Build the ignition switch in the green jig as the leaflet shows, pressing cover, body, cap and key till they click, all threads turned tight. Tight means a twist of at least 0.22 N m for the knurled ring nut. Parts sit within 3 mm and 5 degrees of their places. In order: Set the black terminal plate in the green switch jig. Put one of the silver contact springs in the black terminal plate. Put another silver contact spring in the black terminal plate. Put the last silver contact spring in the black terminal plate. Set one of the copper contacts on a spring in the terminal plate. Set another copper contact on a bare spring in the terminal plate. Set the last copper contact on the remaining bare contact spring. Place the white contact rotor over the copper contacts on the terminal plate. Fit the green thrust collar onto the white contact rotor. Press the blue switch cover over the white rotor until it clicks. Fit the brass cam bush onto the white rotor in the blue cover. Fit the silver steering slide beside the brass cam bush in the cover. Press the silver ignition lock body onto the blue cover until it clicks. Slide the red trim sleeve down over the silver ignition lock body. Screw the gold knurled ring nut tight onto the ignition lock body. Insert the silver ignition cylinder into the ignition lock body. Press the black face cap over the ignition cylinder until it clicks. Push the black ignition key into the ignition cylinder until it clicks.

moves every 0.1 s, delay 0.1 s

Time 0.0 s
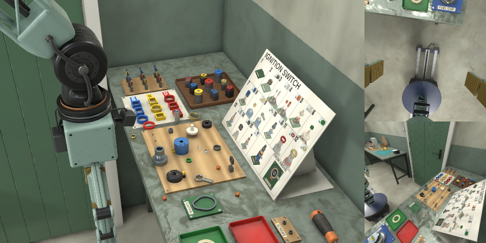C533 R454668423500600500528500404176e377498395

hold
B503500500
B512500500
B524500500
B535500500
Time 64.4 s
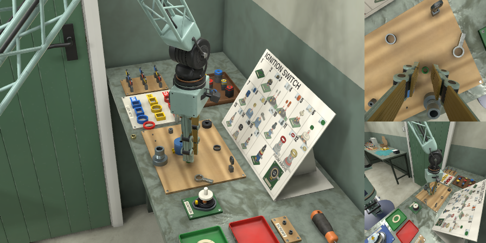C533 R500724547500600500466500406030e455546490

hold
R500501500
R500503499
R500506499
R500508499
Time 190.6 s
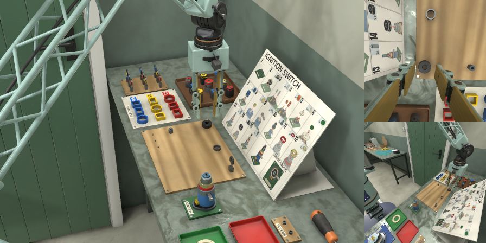C533 R515720596500600498402499482048e466565516

R500508501
R500504500
R501501500
hold
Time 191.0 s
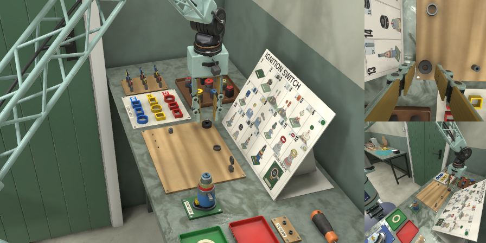C533 R515722597500600500402500482048e466565517

hold
hold
R499503499
R499507499
R500510499
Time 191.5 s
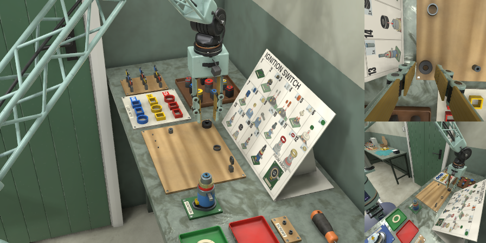C533 R514723596500600500402500482048e466566517

R500511500
R500509500
R500506500
R500503500
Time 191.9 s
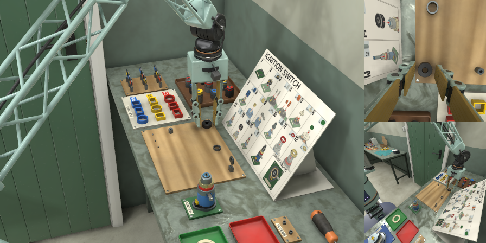C533 R514727596500600500402500482048e467568518

hold
R500501500500500501476
hold
R500500500500500500500
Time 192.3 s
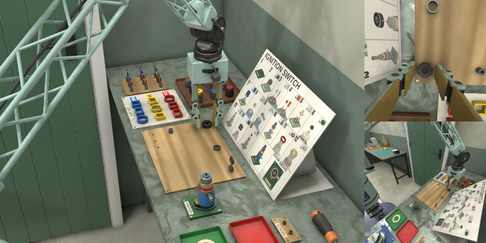C533 R514728596499600500402500482047e468569518

hold
hold
hold
hold
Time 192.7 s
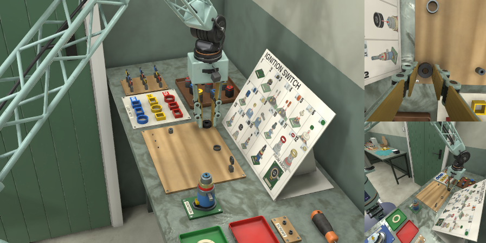C533 R514728596500600500402500482034e467568518

hold
R500491500
R500480498
R500466492
R500459484
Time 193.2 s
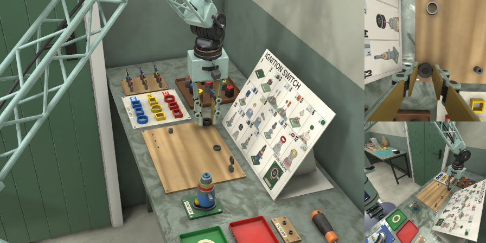C533 R514722596500600500402500482034e466562515

R500458469
R500464457
R500473448
R499479444
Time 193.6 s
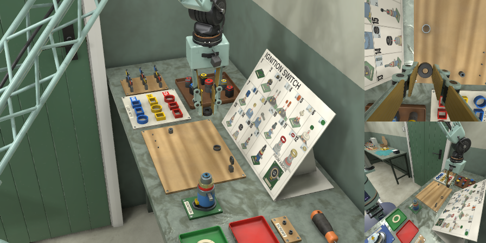C533 R514706581501600502402501482034e463543501

R500485441
R500488440
R500491440
R500493440
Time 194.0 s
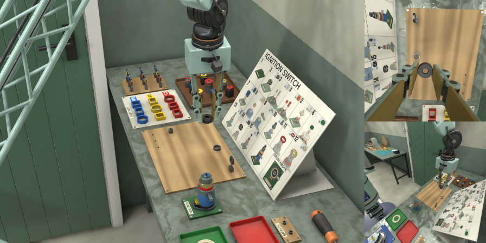C533 R513699556501600503402501482034e462529486

R500495439
R499497439
R499498439
R500498440
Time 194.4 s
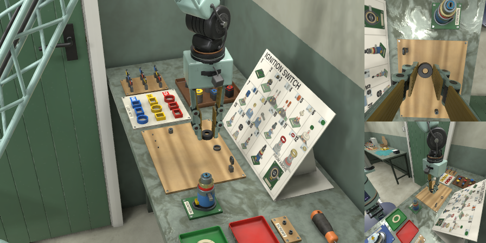C533 R511697531500600502402501482034e463519472

R500499443
R499500447
R499502456
R500504466497499500500
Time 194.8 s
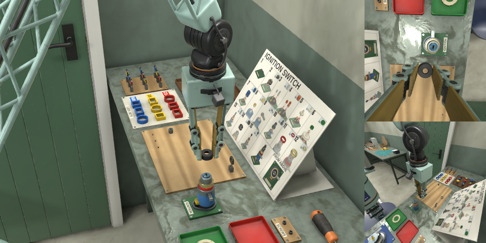C533 R510697507500600502402501482034e463513460

R500505478
R500505488498500500500
R501505495
hold
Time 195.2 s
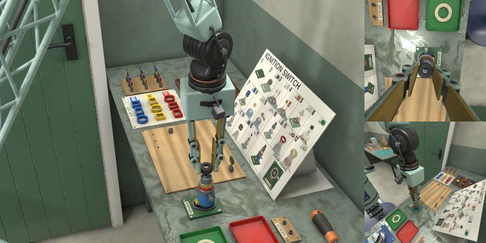C533 R510699499500600500402500482034e465513458

R500501500
hold
hold
R500503499
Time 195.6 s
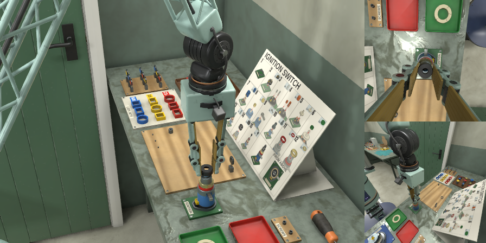C533 R510699499500600500402500482034e465513459

R500505499
R500506500
R499505500
R499506500
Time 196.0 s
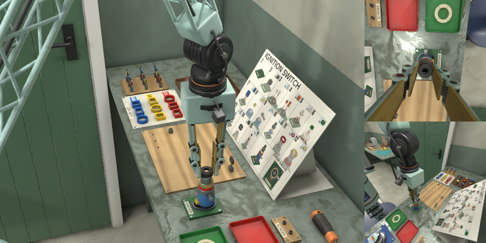C533 R510701499500600500402500482034e466514460

R500506500
R500504500
hold
R500501500
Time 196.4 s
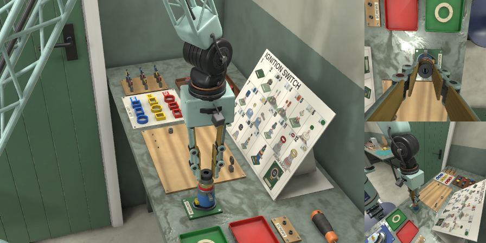C533 R510703499500600500402500482034e467515461

hold
hold
R500501500
R500503500
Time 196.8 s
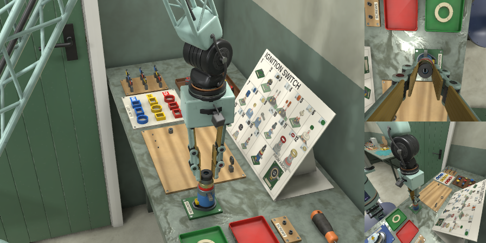C533 R510703499500600500402500482034e467515461

R500505500
R500507500
R500508500
R500510500
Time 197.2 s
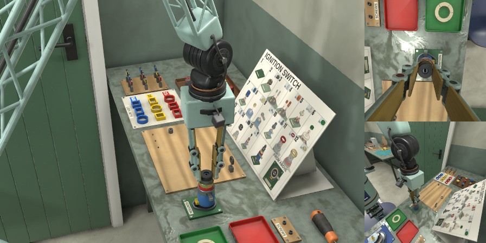C533 R510704499500600500402500482034e468515461

R500511500
R499513500
hold
hold
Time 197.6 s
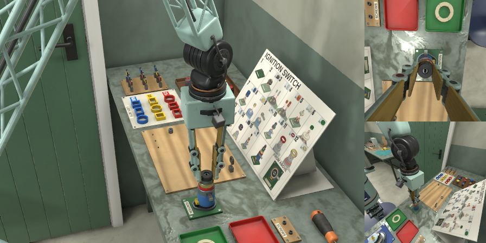C533 R510704499500600500402500482035e468516461

hold
R500509499
R500507499
R499504500
R499502500
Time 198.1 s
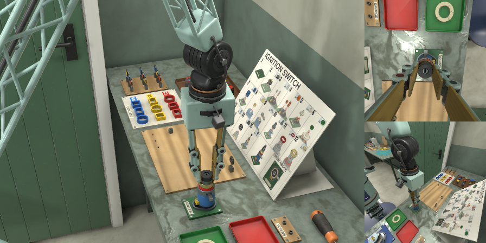C533 R510704499500600500402500482034e468516461

R499500500
R500498500
R500496500
R500494500
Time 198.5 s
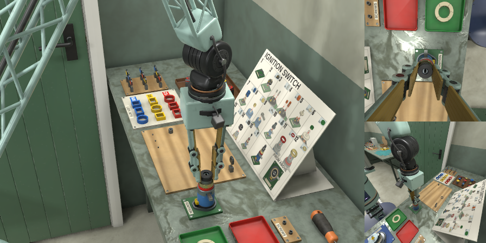C533 R510704499500600500402500482034e467515461

hold
hold
hold
hold
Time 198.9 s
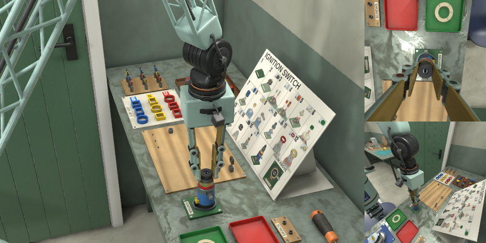C533 R510703499500600500402500482034e467515461

R500500500
R500502500
R500503500
R500502500
hold
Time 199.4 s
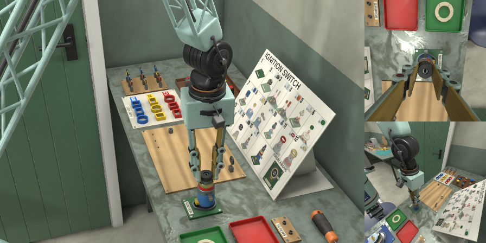C533 R510704499500600500402500482034e468516461

R500501500500500500510
R500501500500500500507
hold
hold
R500500500
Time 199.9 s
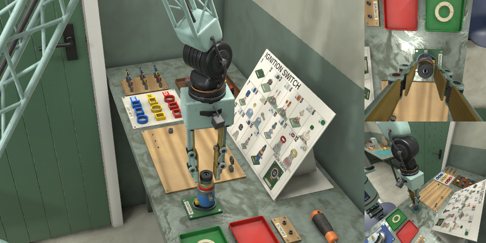C533 R510704499500600500402500482041e468516461

hold
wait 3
R500491500
R501482501
R505474509
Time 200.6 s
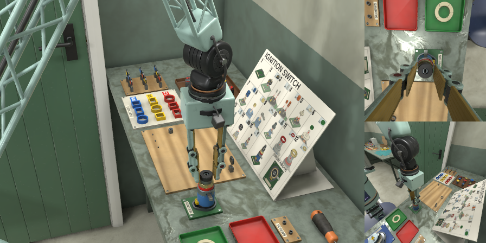C533 R510702499500600500402500482041e466514459

R511476522500499501477
R519485537500497501500
R526498547500496500500
R529508553500496500500
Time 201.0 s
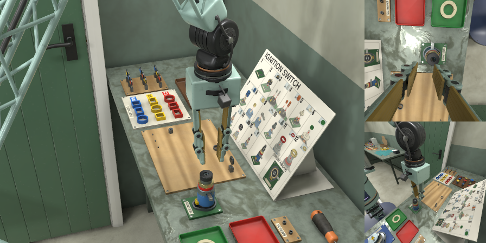C533 R516693509500600500402500479025e466515463

R527514552500497500500
R524522545501497499500
R520529537502497499500
R513531525502497498500
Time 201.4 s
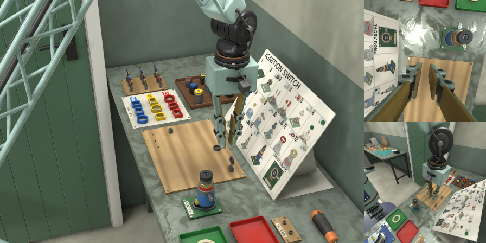C533 R528700529498600498403498474018e474529476

R507529515502498498500
R503523507
R502516502
R500508500
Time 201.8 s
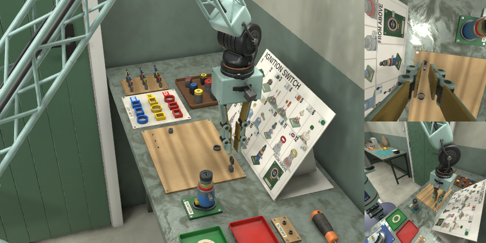C533 R531711535499600499404499472018e478536482

R500503500
R500501500
hold
hold
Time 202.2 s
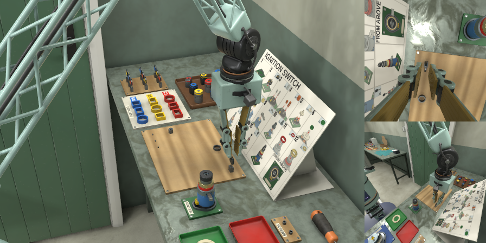C533 R531713535500600500404500472018e479536482

hold
R499505500500499500500
R498510500
R498515500
R499515500
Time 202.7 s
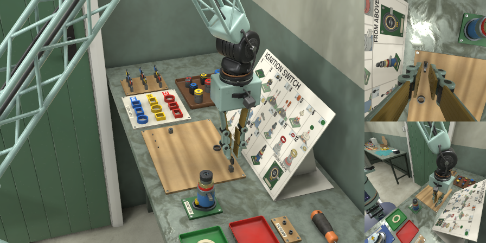C533 R530715535500600500404500471018e479538483

R500513500
R500509500
hold
hold
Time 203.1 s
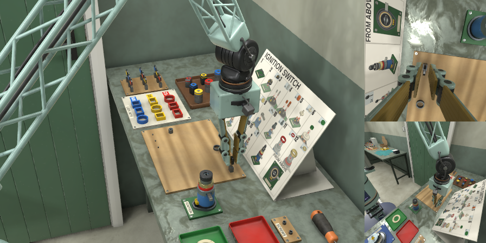C533 R530720535500600500404500471018e481541484

R500500500500500500482
R500500500
hold
hold
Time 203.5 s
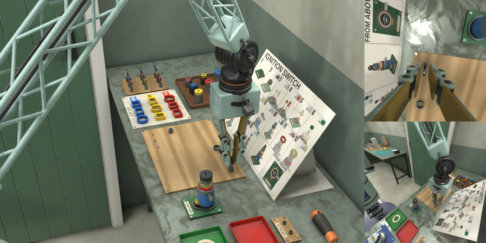C533 R530720535500600500404500471007e481541484

hold
hold
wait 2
R500494500
R500488500
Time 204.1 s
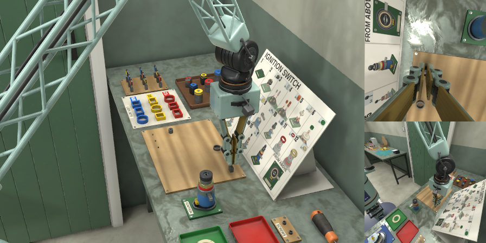C533 R530720535500600500404500471004e481540484

R500483500
R500481500
R499472498
R497462493
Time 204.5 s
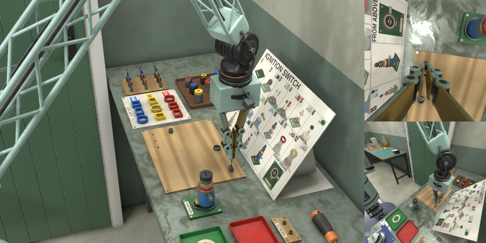C533 R530712535500600500404500471004e477535481

R491456482
R485457471
R479464459
R475475453
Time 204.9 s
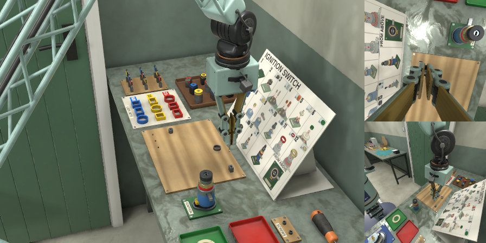C533 R525694526501600501404502471004e467519468

R474487452
R476494454498501502500
R480499460
R484502469
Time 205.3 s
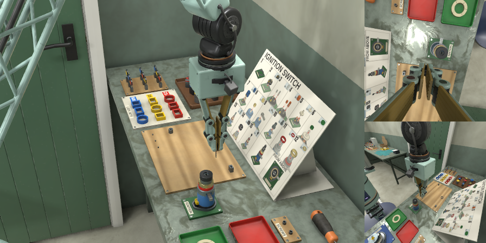C533 R514689506501600502404502472004e460509456

R489505480
R494507489
R498507495
hold
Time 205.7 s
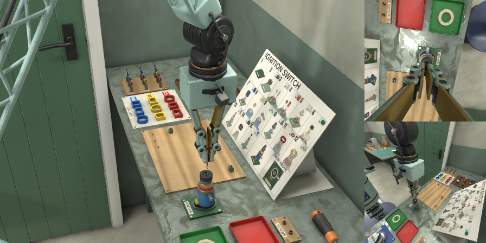C533 R510690499500600501404500472004e460508454

R500501500
hold
hold
R499504500500501500500
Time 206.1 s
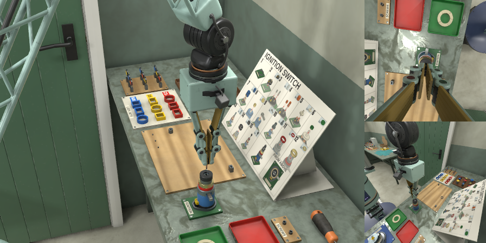C533 R510691499500600500404500472004e460509455

R499506500
R500507500
R500505500
R500505500
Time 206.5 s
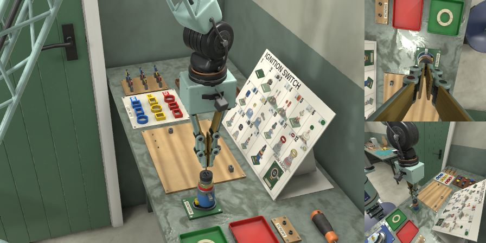C533 R509694499500600500404500473004e462510456

R500505500500501499500
hold
hold
hold
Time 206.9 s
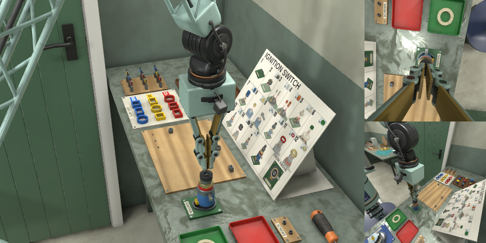C533 R509695499501600500403501474004e462510457

R500503500
R500505500
R500506500
R500506500
